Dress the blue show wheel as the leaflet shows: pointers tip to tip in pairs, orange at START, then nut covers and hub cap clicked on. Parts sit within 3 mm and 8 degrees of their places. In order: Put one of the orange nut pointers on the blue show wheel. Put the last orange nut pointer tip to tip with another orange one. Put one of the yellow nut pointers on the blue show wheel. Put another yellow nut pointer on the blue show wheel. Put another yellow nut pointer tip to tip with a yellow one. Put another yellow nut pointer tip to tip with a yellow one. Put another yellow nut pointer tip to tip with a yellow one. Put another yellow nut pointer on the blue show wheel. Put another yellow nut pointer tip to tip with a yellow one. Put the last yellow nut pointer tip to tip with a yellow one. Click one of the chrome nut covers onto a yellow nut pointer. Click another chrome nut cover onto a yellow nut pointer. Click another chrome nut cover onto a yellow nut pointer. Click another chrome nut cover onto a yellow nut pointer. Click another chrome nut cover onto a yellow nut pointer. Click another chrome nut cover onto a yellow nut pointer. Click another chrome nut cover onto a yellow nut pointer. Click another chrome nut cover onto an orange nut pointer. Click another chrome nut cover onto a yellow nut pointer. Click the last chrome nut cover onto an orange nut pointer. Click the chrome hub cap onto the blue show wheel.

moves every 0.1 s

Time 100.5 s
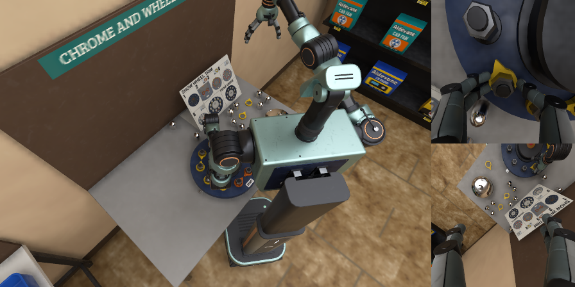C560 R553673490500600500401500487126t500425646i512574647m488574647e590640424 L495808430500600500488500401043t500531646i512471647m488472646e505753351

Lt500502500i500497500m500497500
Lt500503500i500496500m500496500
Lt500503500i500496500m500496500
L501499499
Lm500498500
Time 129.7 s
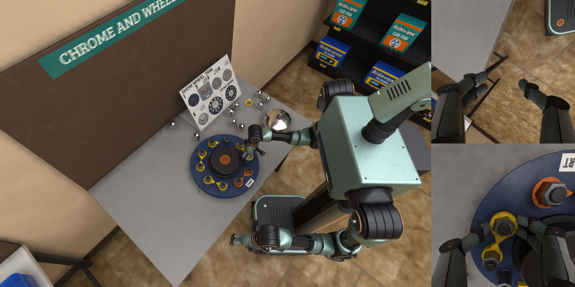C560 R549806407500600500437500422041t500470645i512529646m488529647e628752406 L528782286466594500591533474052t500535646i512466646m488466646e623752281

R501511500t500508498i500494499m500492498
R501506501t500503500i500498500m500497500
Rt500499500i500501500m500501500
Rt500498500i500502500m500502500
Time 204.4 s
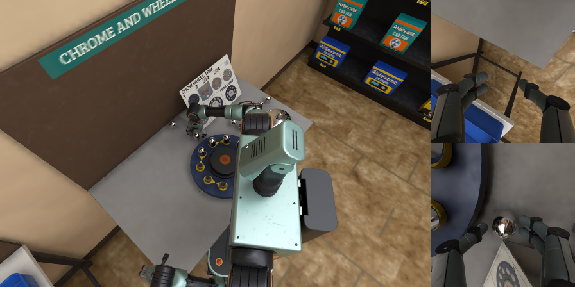C560 R472813446500600499405500532052t500465645i512534647m488534647e544729423 L437782255466594504587533464052t500535646i512466646m488466646e531752241

R501506499t500508500i500493500m500493500
Rt500507499i500495499m500494499
Rt500502500i500497500m500497500
Rt500501500i500495500m500495500
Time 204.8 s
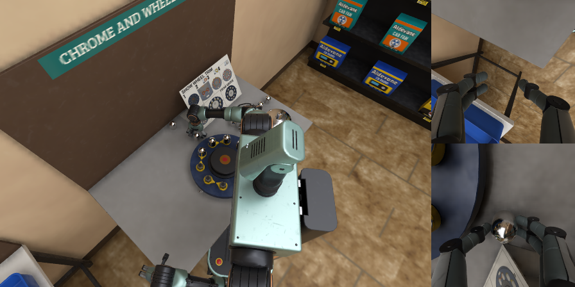C560 R472815446500600500405500532041t500471645i512529646m488529647e543730422 L437782255466594504587533464052t500535646i512466646m488466646e531752241

Rt500499500m500499500
Ri500495500
Rt500511497i500494498m500493498
Rt500522494i500487496m500484496
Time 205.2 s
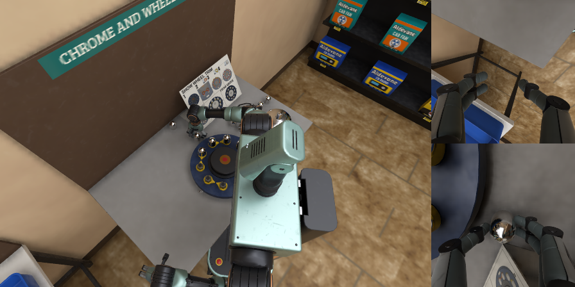C560 R472815446500600500405500532039t500470645i512526647m488527646e543730422 L437782255466594504587533464052t500535646i512466646m488466646e531752241

Rt500528490i500482494m500480494
R501497499i500481494m500480494
R500487499500499500500i500480493m500479493
R501475499500498500500t500524491i500481494m500479494
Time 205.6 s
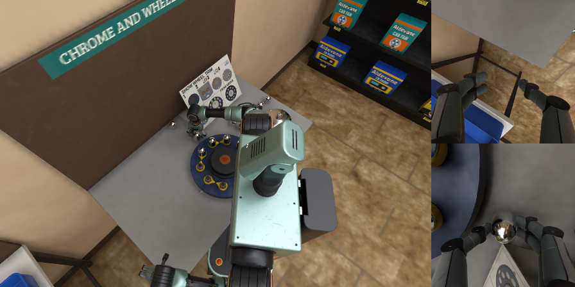C560 R472813446500600500405500532036t500473645i512526646m488527646e544729423 L437782255466594504587533464052t500535646i512466646m488466646e531752241

R502460496501496500500t500523492m500480494
R502449490500493500500
R503447479500492500500i500482494
R505449467500491500500m500481494
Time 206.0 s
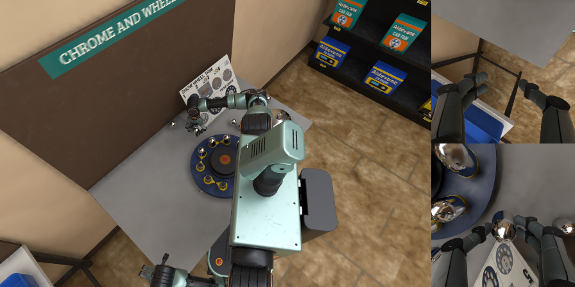C560 R472793442499600501403499523036t500473645i512526646m488526646e549713435 L437782255466594504587533464052t500535646i512466646m488466646e531752241

R508462455499491500500t500522492
R508474446499491499500
R509486441499491499500
R509494440499491500500
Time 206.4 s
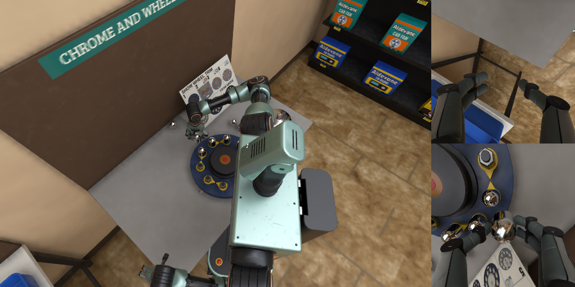C560 R475782420500600501400500509036t500473645i512526646m488526646e550705438 L437782255466594504587533464052t500535646i512466646m488466646e531752241

R509500445499492500500
R507503450500493500500
R506509455500494500500
R505516460500494500500
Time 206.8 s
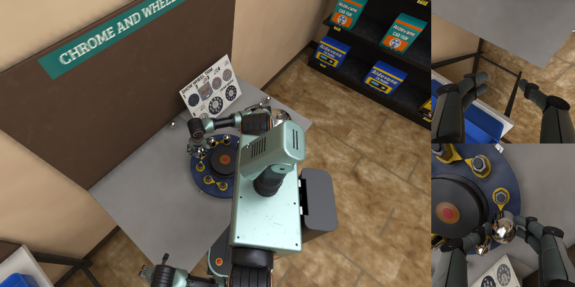C560 R478784399500600500400500499036t500473645i512526646m488526646e555732417 L437782255466594504587533464052t500535646i512466646m488466646e531752241

R505519471500495500500
R504519485500497500500
R502514496
hold
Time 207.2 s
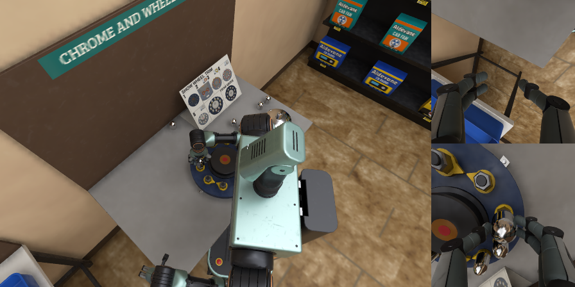C560 R479791391500600500400500494036t500473645i512526646m488526646e558743399 L437782255466594504587533464052t500535646i512466646m488466646e531752241

R501500500500500500500
R501499500
hold
hold
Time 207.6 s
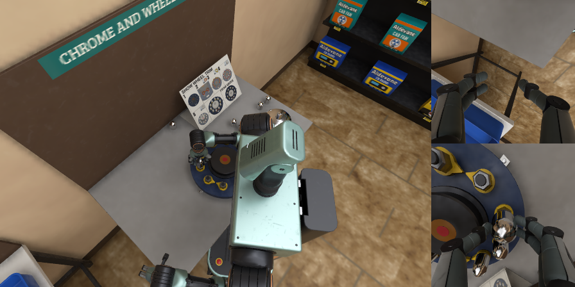C560 R479792391500600500400500494036t500473645i512526646m488526646e558743399 L437782255466594504587533464052t500535646i512466646m488466646e531752241

hold
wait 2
R501500501
hold
hold
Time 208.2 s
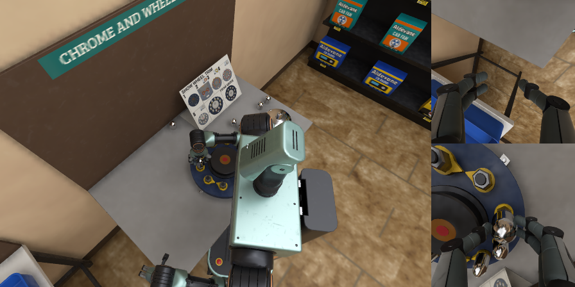C560 R479792391500600500400500494036t500473645i512526646m488526646e558743400 L437782255466594504587533464052t500535646i512466646m488466646e531752241

hold
R501507499
R500514500
R500516500
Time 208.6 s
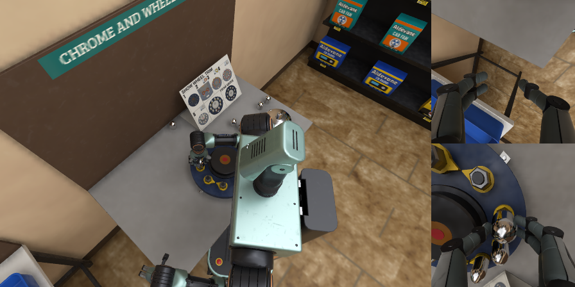C560 R479796392500600500400500494036t500473645i512526646m488526646e558743398 L437782255466594504587533464052t500535646i512466646m488466646e531752241

R501513499
R501514499
R501514500
R501513500
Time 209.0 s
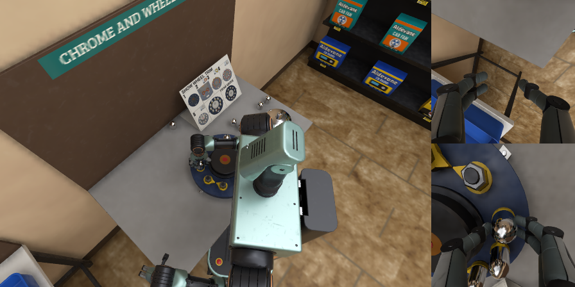C560 R479802391500600500400500494036t500473645i512526646m488526646e559745394 L437782255466594504587533464052t500535646i512466646m488466646e531752241

R501512500
R502511500
Rt500525491i500482495m500481495
R502502501i500481494m500480494
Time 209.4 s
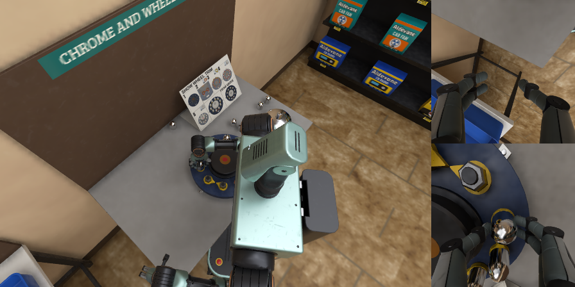C560 R479803391499600501400499493036t500473644i512525646m488526646e559745393 L437782255466594504587533465052t500535646i512466646m488466646e531752241

R502495501t500526490i500480494
R501494501m500479494
hold
Rt500525491
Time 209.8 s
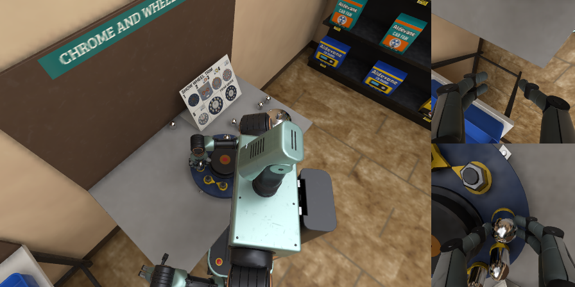C560 R479802391500600500400500494036t500473644i512526646m488526646e559745394 L437782255466594504587533464052t500535646i512466646m488466646e531752241

hold
Rt500519494i500484496m500484496
R501495500t500506498i500494499m500494499
Rt500499500i500501500m500501500
Rt500498500i500502500m500502500
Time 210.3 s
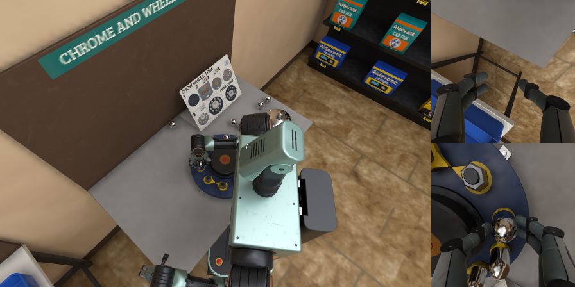C560 R479802391500600500400500494039t500472645i512528647m488529647e559745394 L437782255466594504587533464052t500535646i512466646m488466646e531752241

Rt500497499i500503499m500503499
Rt500496499i500503499m500503499
Rt500495501i500506500m500505500
Rt500496501i500504500
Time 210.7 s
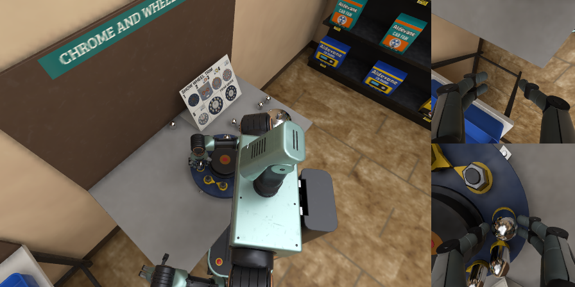C560 R479801391500600500400500494049t500467645i512533646m488533646e559745394 L437782255466594504587533464052t500535646i512466646m488466646e531752241

Rt500497501
Ri500501500
R501499500
Rt500499500
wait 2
R501497500
R501487499
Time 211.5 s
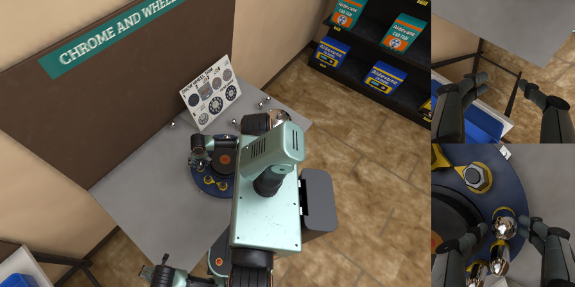C560 R479800391500600500400500494052t500465645i512534646m488534647e559745394 L437782255466594504587533464052t500535646i512466646m488466646e531752241

R500477501
R493469511501500500500
R485467524503500500500
R476477538504500500500
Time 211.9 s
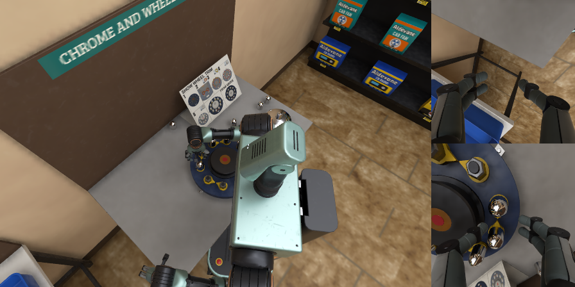C560 R475788399499600503400500493052t500464645i512534646m488534647e554741405 L437782255466594504587533464052t500535646i512466646m488466646e531752241

R469489548505500500500
R467497551505500500500
R467498552505500501500
R467498552505500501500
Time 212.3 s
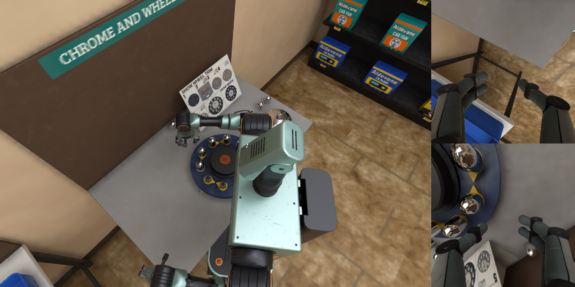C560 R460787421500600510400500494052t500464645i512534646m488534647e541736416 L437782255466594504587533464052t500535646i512466646m488466646e531752241

R467498552506500501500
R468499550506500501500
R468500550506499501500
R467502551506499501500
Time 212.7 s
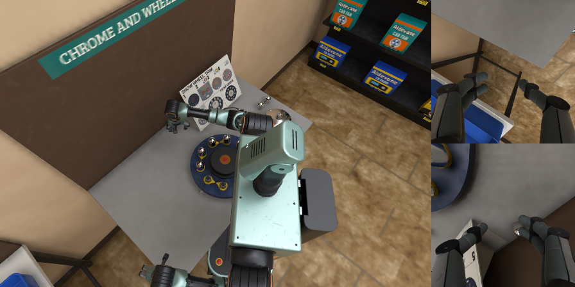C560 R446787444499599517400500493052t500464645i512534646m488534647e526734418 L437782255466594504587533464052t500535646i512466646m488466646e531752241

R468506549506500501500
R474514539505500501500
R482520528505500501500
R491522515
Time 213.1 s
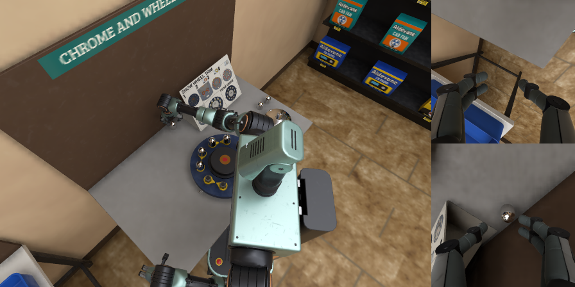C560 R435793460499597523400500494052t500465645i512534646m488534647e510731415 L437782255466594504587533464052t500535646i512466646m488466646e531752241

R497519504503499500500
R500511498
R501503498
hold
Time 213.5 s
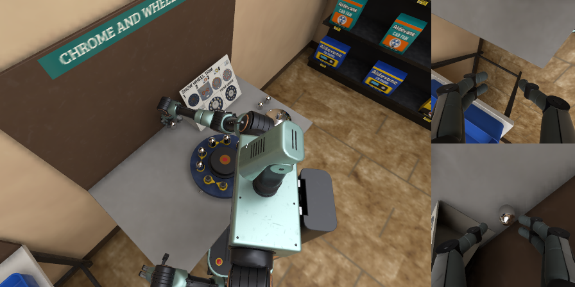C560 R435798460499597524400500493052t500464645i512534646m488534647e508732413 L437782255466594504587533464052t500535646i512466646m488466646e531752241

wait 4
R501498498
hold
hold
hold
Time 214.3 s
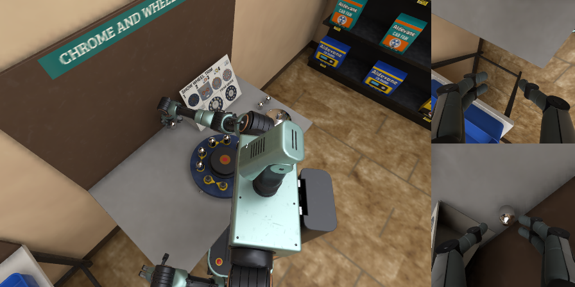C560 R435798460499597525400500493052t500464645i512534646m488534647e508732413 L437782255466594504587533464052t500535646i512466646m488466646e531752241

R500501505500481501500
R498505509500464501500
R498513510500471500500
R498523508500486500500
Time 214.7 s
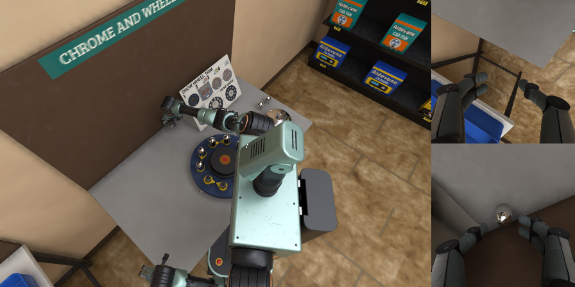C560 R434801463490597522409500459053t500464645i512534646m488534647e510731415 L437782255466594504587533464052t500535646i512466646m488466646e531752241

R497528507
R497529506500499500500
R498523505
R499513502t500504500i500496500m500496500
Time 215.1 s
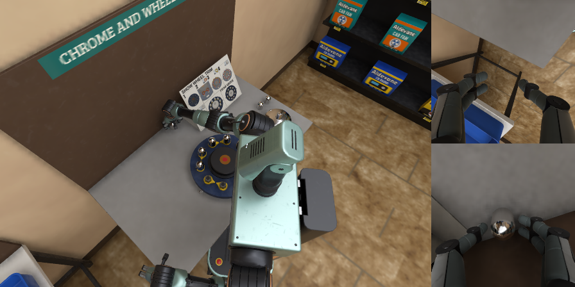C560 R432813466489597521410500456053t500464645i512534646m488534647e501729412 L437782255466594504587533464052t500535646i512466646m488466646e531752241

Rt500508500i500493500m500493500
R501500499t500507499i500495499m500494499
Rt500502500i500498500m500497500
Rt500504500i500496500m500495500
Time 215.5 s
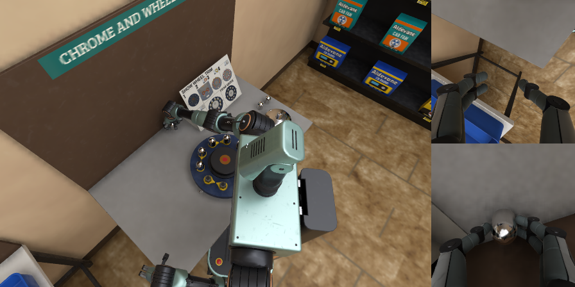C560 R432815466489597522410500456041t500471645i512529646m488528647e500728412 L437782255466594504587533464052t500535646i512466646m488466646e531752241

Rt500499500m500500501
Ri500496500m500501500
Rt500510498i500495499m500493498
Rt500521494i500488497m500485496
Rt500528489i500481494m500479493
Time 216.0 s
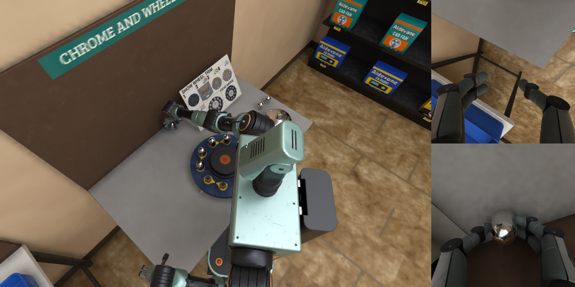C560 R432815466489597522410500456037t500472645i512527646m488527646e500728412 L437782255466594504587533464052t500535646i512466646m488466646e531752241

R501496499t500521493i500485496m500484496
R501486499500498500500t500516494i500487496m500486496
R502473499500494499500t500516495
R505459496499488499500t500515495
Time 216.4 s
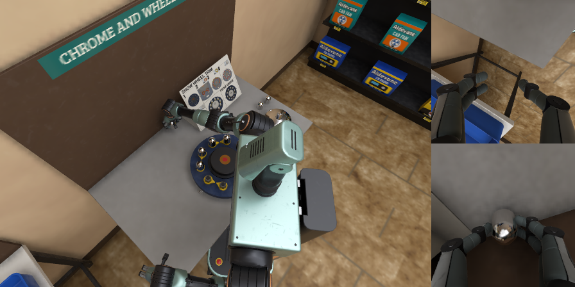C560 R432809466489597521412500452037t500473645i512527646m488527646e504729413 L437782255466594504587533464052t500535646i512466646m488466646e531752241

R508450490498483498500t500519494i500486496m500484496
R513451481498480497500t500521493i500484495m500482495
R518454472498478497500t500524491i500482494m500480494
R524463462498478498500
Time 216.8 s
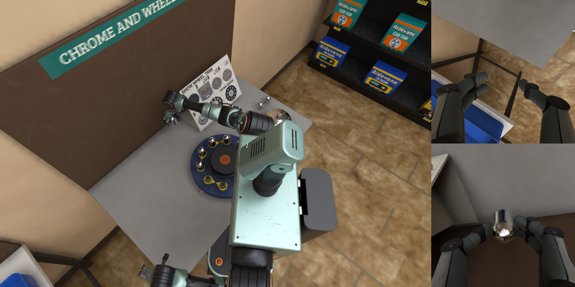C560 R437789459487598516429502430036t500473645i512526646m488527646e519729421 L437782255466594504587533464052t500535646i512466646m488466646e531752241

R528473455498478498500t500523491
R531483450497477498500
R532490450497477498500
R533495448498477499500
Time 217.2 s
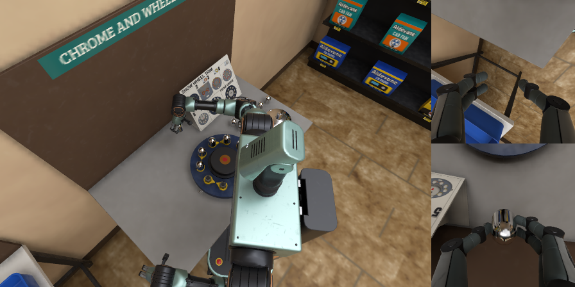C560 R450781439485598509456502410036t500473645i512526646m488527646e538724428 L437782255466594504587533464052t500535646i512466646m488466646e531752241

R532498449498478500500
R532499448497478500500
R533500447498477500500
R532500448498477501500
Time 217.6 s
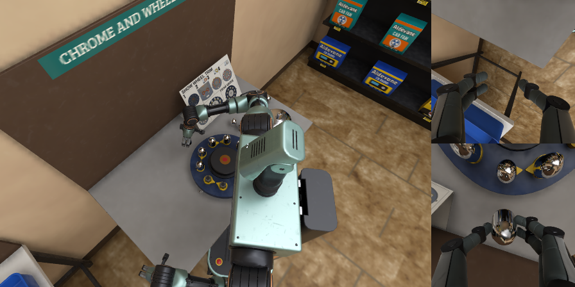C560 R463781416483599502488500401036t500473645i512526646m488527646e551717432 L437782255466594504587533464052t500535646i512466646m488466646e531752241

R532499449498477501500
R533500447499477501500
R533501448499478502500t500522492i500483495m500481494
R532503450499478502500
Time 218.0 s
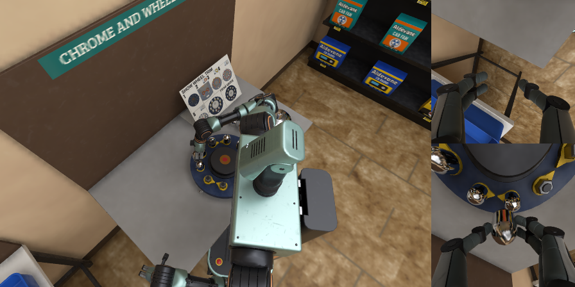C560 R477782394481598495522499402036t500473645i512526646m488527646e561719428 L437782255466594504587533464052t500535646i512466646m488466646e531752241

R531505451499478502500t500518495i500487497m500485496
R527509456499480503500t500518494i500486496
R523515463499483503500t500520493i500484495m500483495
R516518475500488502500t500523491i500482494m500481494
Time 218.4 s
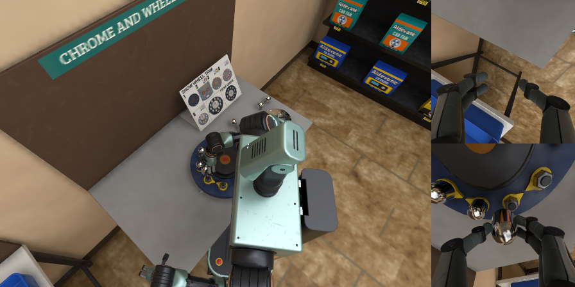C560 R488786376480597488549499413036t500473645i512526646m488527646e577732401 L437782255466594504587533464052t500535646i512466646m488466646e531752241

R508519488500492501500
R502513497t500519494i500485496m500484496
R500506500t500516495i500488497m500486496
R500501501500500500500
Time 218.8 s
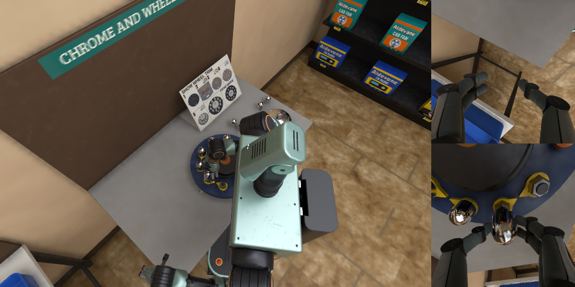C560 R490792372480597486555500417036t500473645i512526646m488527646e581735390 L437782255466594504587533464052t500535646i512466646m488466646e531752241

hold
hold
R500507500
R500515500
